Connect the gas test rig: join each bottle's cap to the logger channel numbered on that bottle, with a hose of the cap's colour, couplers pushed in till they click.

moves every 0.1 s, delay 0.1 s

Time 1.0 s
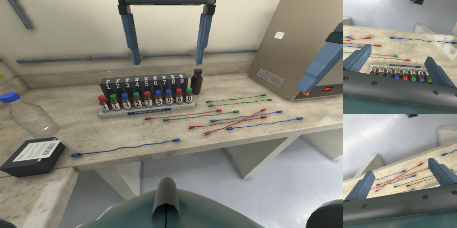C542 R573528296500600501400500497110e613488233 L499521310500600500400500497110e431482279

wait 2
L501500501501501500500
L502501502503502499500
L503502503504503499500
L504502505506504498500e498497495
L505502506508506498500e498495493
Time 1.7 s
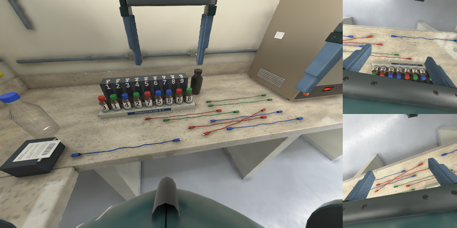C542 R573528296500600501400500497110e613488233 L499521311501600504400501499110e431482279

L506501507510508497500e497495492
L508501508511510497500e496495492
L509501510513511497500e496494491
L510500511515512497500e495494490
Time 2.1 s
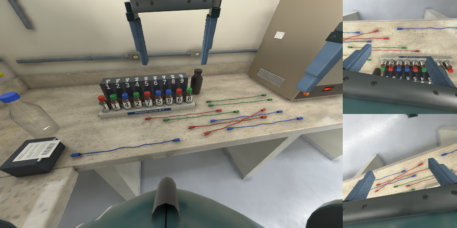C542 R573527296500600501400500497110e613488233 L502522314506598517401504511110e430479276

L512499512517514497500e495494489
L514496513519515497500e495494489
L516493516520515497500e496494490
L519490518522515496500e497495490
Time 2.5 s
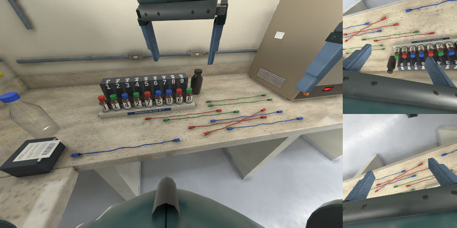C542 R573528296500600501400500497110e613488233 L507521319516591538405503532110e428477272

L522486518523516495500e498495490
L524482515524518496500e498495490
L526480510525520497500e498495490
L529479503526523497500e498495489
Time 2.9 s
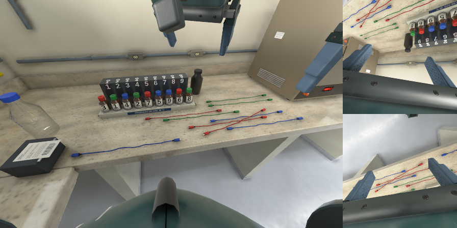C542 R573528296500600501400500497110e613488233 L516515326532573560416494553110e427475268

L532477497527525498500e499495489
L534473493528526498500e501495490
L536469490529526498500e503495491
L536468486529527499500e505495492
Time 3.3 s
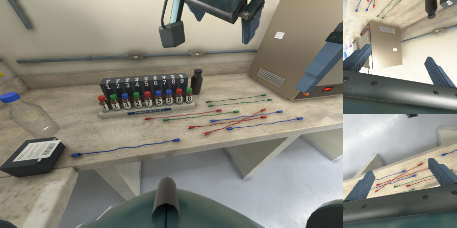C542 R573528296500600501400500497110e613488233 L529505326558546568438470573110e427473263

L535472478527528501500e506496492
L532480470526529505500e507496492
L529491463525531509500e507496493
L523503459524532512500e507496494
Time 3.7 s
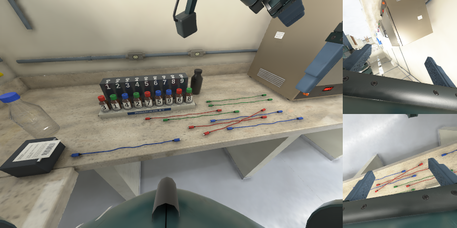C542 R573528296500600501400500497110e613488233 L544494317582523552470439573110e430471259

L516514457523533516500e506497495
L508524456526534521500e506498496
L500531458532537525500e507498497
L491535463536540527500e507499498
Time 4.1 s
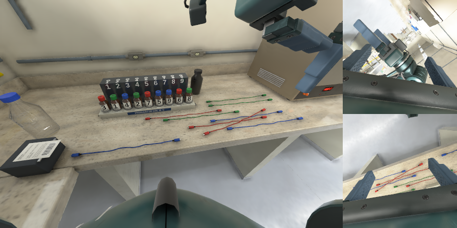C542 R573528296500600501400500497110e613488233 L551498301593528523512417555110e433469257

L480539471536540529500e507499500
L469542481535540531500
L458541492533540532500
L453535503532540532500
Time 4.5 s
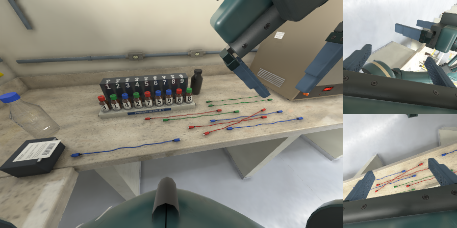C542 R573528296500600501400500497110e613488233 L543516286575566493564426478110e436469256

L457523510529541526500
L469511512524540518500e503503509
L477504513519538512500e503503509
L481501513516537510500e503503508
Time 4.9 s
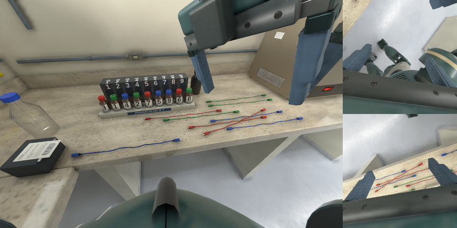C542 R573528296500600501400500497110e613488233 L526526289540591493552472419110e437469258

L482500513514536510500e502504509
L483499513513534509500e501504509
L482498514512533509500e501503508
L482498514510531509500e501503508
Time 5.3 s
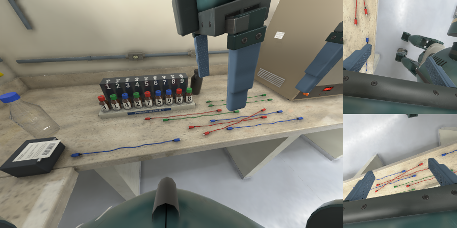C542 R573528296500600501400500497110e613488233 L518526295523597497505496400110e438471262

L483497513508529510500e502503508
L484497513507528510500e502503507
L484497513506526509500e502503506
L485497512504524509500e501503506
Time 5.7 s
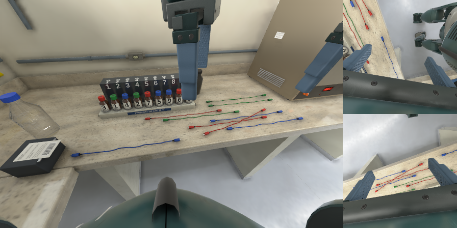C542 R573528296500600501400500497110e613488233 L510525301509600502461506408110e438472265

L486496511503522509500e501503506
L487496511503520508500e501503505
L488496510502518507500e500503504
L489496509502516507500
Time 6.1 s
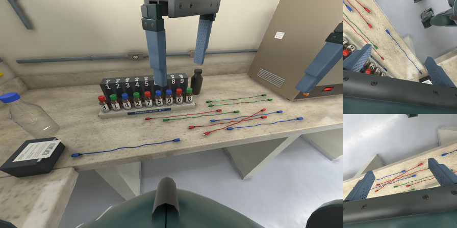C542 R573528296500600501400500497110e613488233 L504523306498600506433503426110e438473268

L490497508501514507500
L491497506501512506500
L492497505500510505500
L494497505500509504500
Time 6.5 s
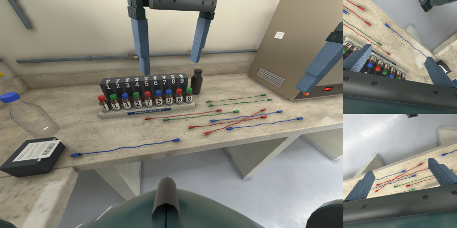C542 R573528296500600501400500497110e613488233 L500522309490599509419497442110e439474270

L495499504500507503500
L496499503500505502500
L498499501500503502500
hold
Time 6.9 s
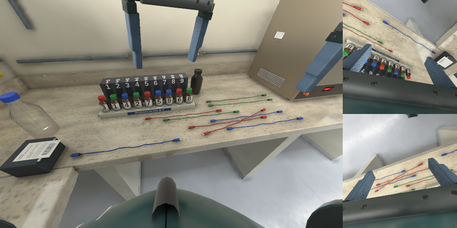C542 R573528296500600501400500497110e613488233 L498521311487599510413493451110e438475271

L500500500
hold
hold
hold
R501500500
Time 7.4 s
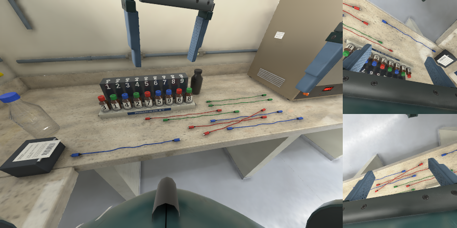C542 R573528296500600501400500497110e613488233 L497520311486598510413492452110e439475271

R503500500500502500500
R506501501501504501500
R511501502502506502500
R516502502502509503500
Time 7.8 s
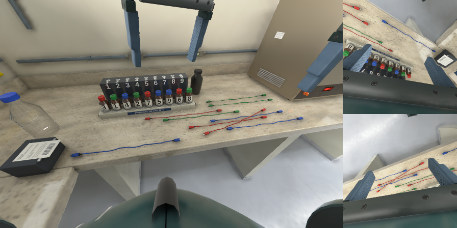C542 R575528297499600502400499501110e614488233 L497520311486598510413492452110e439475271

R520503503502512503500
R523505503502514504500
R526508503502516505500e512516490
R529511503501518505500
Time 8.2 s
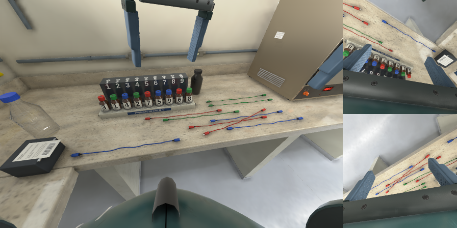C542 R584529298494600505402493519110e618494230 L497520311486598510413492452110e439475271

R531514503501519506500
R531517504500520507500
R531522504499521507500e516531495
R529527505498521507500e516534499
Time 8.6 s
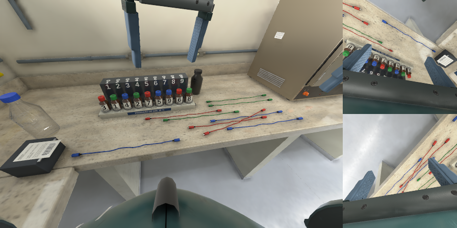C542 R597536299486599509413483546110e624504226 L497521311486598510413492452110e439475271

R526531507497520507500e516537502
R522535509496520507500e514536506
R517539511494519507500e512536510
R511541514493518506500e510535515
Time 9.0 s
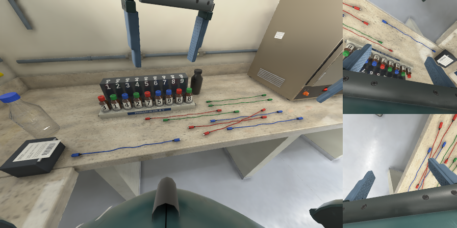C542 R608550302478597510433477571110e631519226 L497521311486598510413492452110e439475271

R505542516492516504500e508534521
R500542518491515502500e507534524
R495541520491513501500e504530528
R489539522491511499500
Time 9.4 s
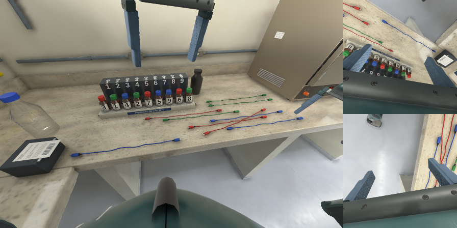C542 R610568309473596504453484587110e634534234 L497521311486598510413492452110e439475271

R486538522491510496500e498523534
R484533523492509493500e495517536 Le500499500
R483528524493508491500e494510537
R482523525494508489500e491504539 Le500501500
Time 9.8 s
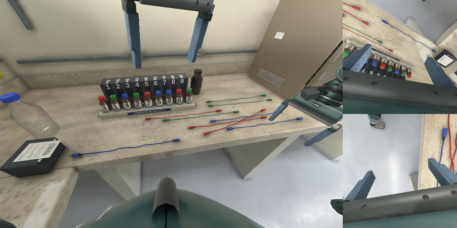C542 R604583318479598495466497594110e634544248 L497521311486598510413492452110e439475271

R483520524495507487500e490500537
R487515523498506485500e489496534
R489510522499505484500e487493533
R492506521501505483500e487490531
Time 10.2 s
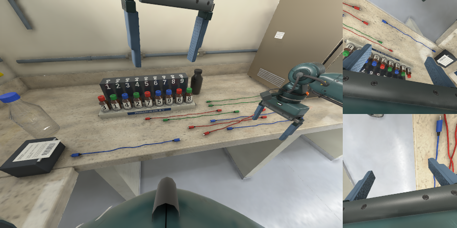C542 R597591329497599490476509597110e629544265 L497521311486598510413492452110e439475271

R495502520502505483500e486487527 Le499499500
R497499519504505483500e486485523
R500495518505505484500e486484521
R502492517505505485500e487483517
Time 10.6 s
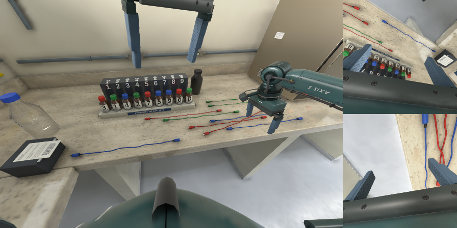C542 R595592337521597492486511598110e623539277 L497521311486598510413492452110e439475271

R503491516506504486500e488483514
R504490514506503486500e488485513
R504490512505503488500e490487510
R504491509505503491500e492488507
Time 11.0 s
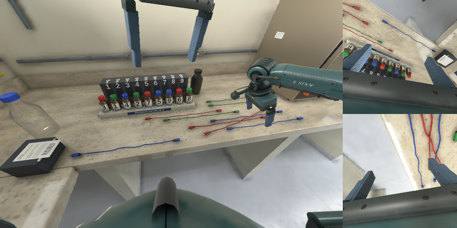C542 R597588344541591498494505600110e618532283 L497520311486598510413492452110e439475271

R504492507504502493500e494491505
R503494505503501495500e495493504
R502496504502501497500
hold
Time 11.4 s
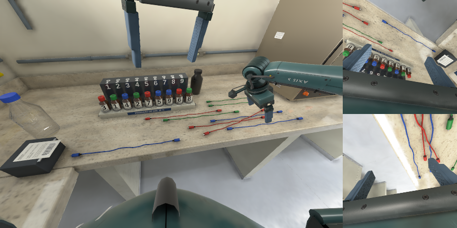C542 R598585347549587501497500600110e615528286 L497521311486598510413492452110e439475271

R500500500500500499500
hold
hold
R500505500500500500460 L500500500500500500460
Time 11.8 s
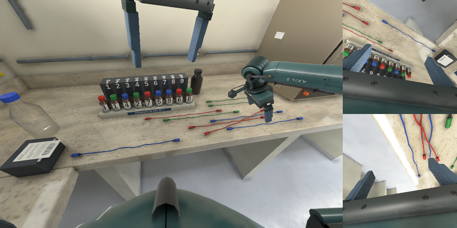C542 R598585347550586502497500600110e614527286 L497521311486598510413492452110e439475271

R500511500500500501460 L500500500500500500460
R500519500500499501460 L500500500500500500460
R500526500500499500460 L500500500500500499460
R500530500500500500460 L500500500500500499460
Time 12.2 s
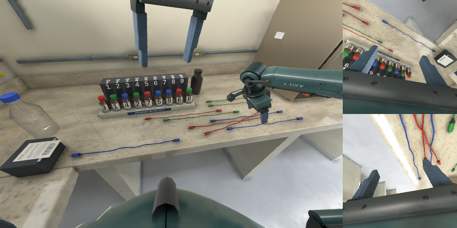C542 R598589347550587502497500600089e615529286 L497521311486598510413492452087e439475271

R500529500500500500460 L500500500500500500460
R500523500500500500460 L500500500500500500460
R500515500500500500461 L501500500500500500463
R500507500 L500500500
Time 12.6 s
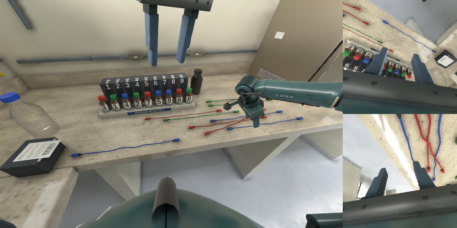C542 R598601347550587501497500600049e614533288 L497521311487599510413493452046e438475271

hold
hold
hold
B501500501
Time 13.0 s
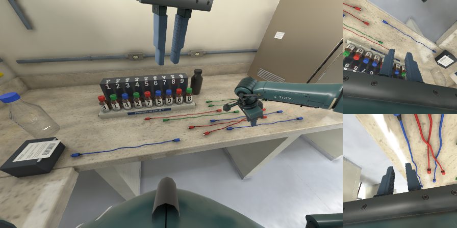C542 R598602347550587502497500600023e614534288 L497521311487599510413493452023e438475271

B509502506
B523506516
B538510527
B548513534
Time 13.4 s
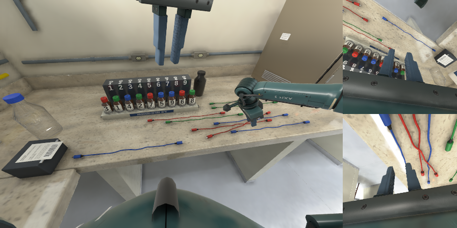C541 R598602347550587502497500600023e615534286 L497520311486598511413493452023e439475271

B550514535
B544512530
B531508522
B514504510
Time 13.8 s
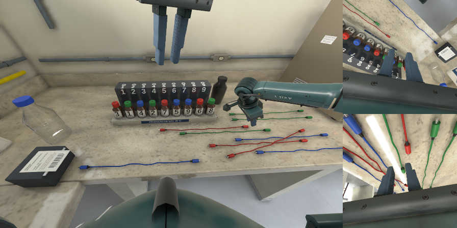C542 R598602346550587501497500600023e615534285 L497521311487599510413493452023e439475269

hold
hold
hold
hold
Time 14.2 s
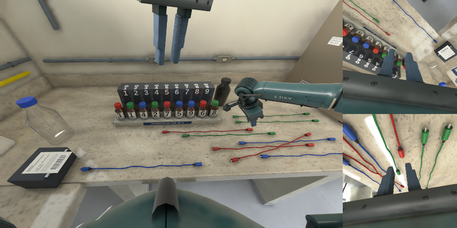C541 R598602347550587502497500600023e614534289 L497520311487599510413493452023e438475272

hold
hold
hold
hold
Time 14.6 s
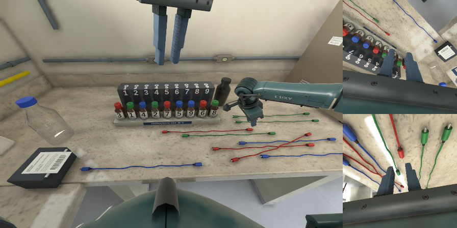C542 R598602347550587502497500600023e614534288 L497521311487599510413493452023e438475271

L499506505501496501500
R500501500 L499514510502491502500
R501502501 L499525517504485504500
R501503501 L498534523506479505500
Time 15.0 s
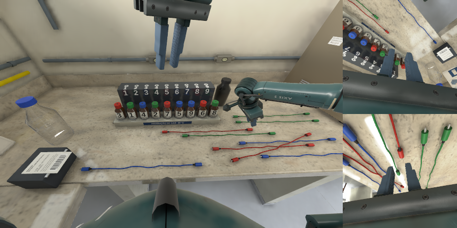C542 R598603347550587502497500600023e614534288 L497525314484598511417492444023e439475272

R501503501 L498540527507475506500e524506509
R500503501 L498542528507474507500e529509511
R501503501 L498542528507474507500e531513514
R501503501 L497542527507474506500e526520520
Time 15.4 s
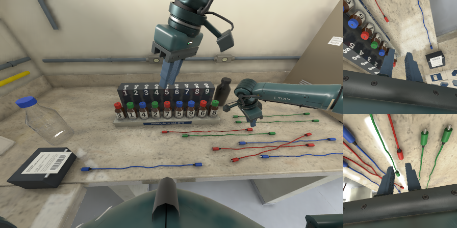C542 R598604347550587502496500600023e614535289 L496542325470595512443492418023e449478276

R501503500 L497542524507477506500e516527528
R500503500 L498543520506481505500e508533533
R500503500 L499543515505485503500e505532530
R500504501 L499543511503489502500e503530524
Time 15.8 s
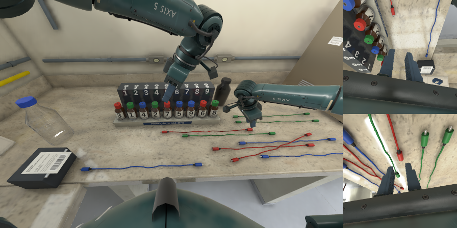C542 R599605347550587502497500600023e614535289 L495560334459591509473497404023e457489287

R500503500 L499543509503491502500e503531522
R500503500 L500544508502492502500e502534522
R500503500 L500543508502493502500e503533519
R500504500 L499543508502493502500e503535517
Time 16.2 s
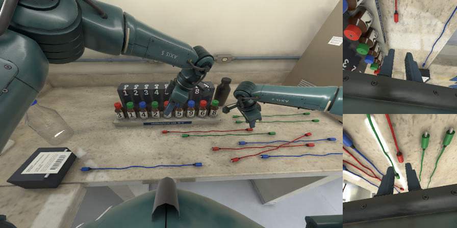C542 R599607347550587502497500600023e613536289 L495579338455589506486500401023e458503297

R500504500 L499544508503493502500e503539516
R500503501 L500544508503493502500e504541514
R500502501 L500542508502493502500e507538510
R501502500 L500538507502493501500e506534507
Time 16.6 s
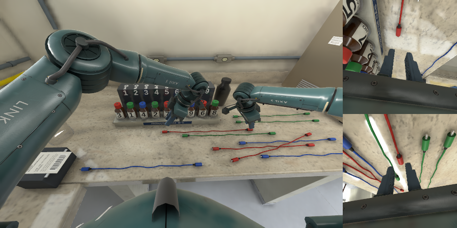C542 R599608348550587502497500600023e613536289 L495597341451587504497503400023e460519304

R501502500 L500529505502495501500e503527504
L500519503501497501500
R500501500 L500509502
hold
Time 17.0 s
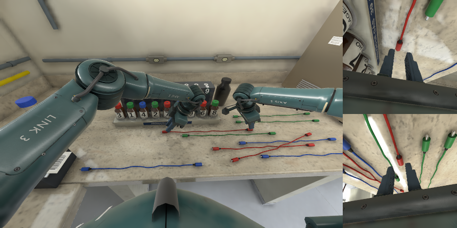C542 R599608348550587502497500600023e613537289 L495608343450586502503505400023e462531306

hold
hold
R503504500 L497503500
R506508501 L495507500e494505502
R508512501 L494510501e491511503
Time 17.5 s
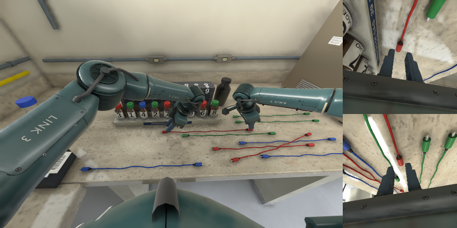C542 R599609348550587502496500600023e613537289 L494609343450586503503505400023e462532306

R507514501 L495512501500499499500
R504513500 L497512501
R501510500 L498510500501500500500
R500508500 L500507500
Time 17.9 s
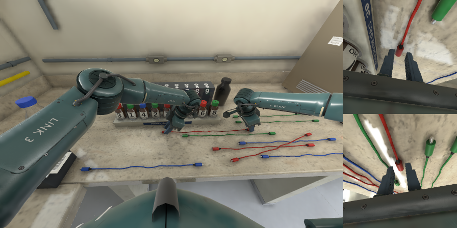C542 R602615348550587502497500600023e613539289 L492614344450587502504505400023e460536307

R500505501 L501505500
R500503501 L500503500
hold
R500501500
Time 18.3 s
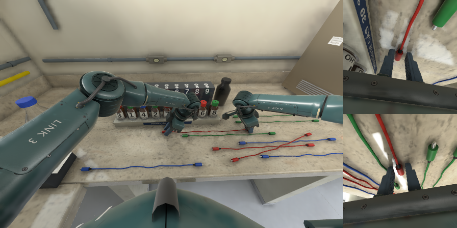C542 R602617348550587502497500600023e613540290 L492616344450587503504506400023e460537307

hold
R500501500500500500477 L500500501500500500477
hold
hold
hold
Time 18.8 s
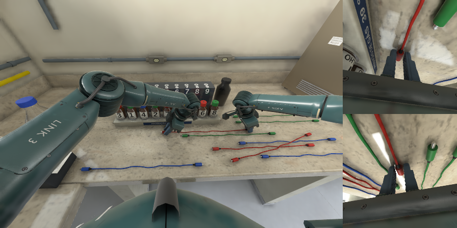C542 R602617348550586502497500600013e613540290 L492616344450587503504506400013e460537307

hold
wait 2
R500499500 L501498500
R499495499 L501494500
R497487500500500501500 L501486500500500499500
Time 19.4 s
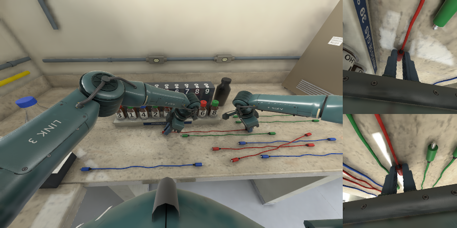C542 R602617348550586502497500600012e613540290 L492616344450587503504506400012e460537307

R493478500501501503500 L499479500501499498500
R484472500503504507500 L494473500504496494500
R473470500506506511500 L488471500507492490500
R462469500508509515500 L480469502510489485500
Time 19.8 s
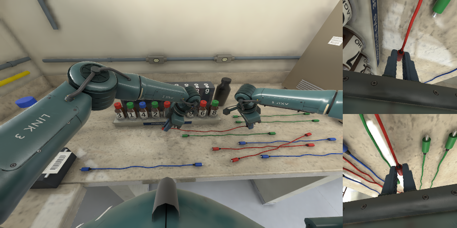C542 R599609348546589503499498600012e614537288 L491608344454588504506508401012e455531308

R455469501510511519500 L475470502512487482500
R452469501511512522500 L473469503514486480500
R451469502512512522500e505493493 L473469503514486480500
R450470502512512522500e503492495 L472470503514486480500
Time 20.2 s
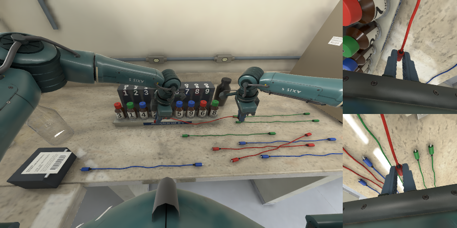C542 R581595349522597511516486598012e616534286 L482595345475596515527521406012e431519305

R448471502511512522500e501495498 L471472504514487480500
R444474502511512522500e499498501 L469477504514487480500
R440479503511512521500e496499505 L466481504513487481500
R437482503511512521500e492499509 L464485504513487481500
